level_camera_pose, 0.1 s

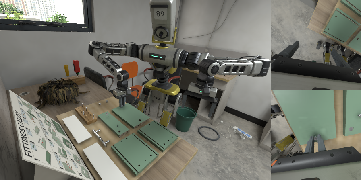R -60 486 775, 0 100 0, -74 1 -67, 13. L 310 342 537, 0 100 0, -84 0 55, 110. Base. Camera 533, 3 43 90, 100 -6 0
R485622444500600500426501433013 L578586384500600500416500555110 B500500500

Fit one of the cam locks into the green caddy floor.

R485624444500600500426501433000
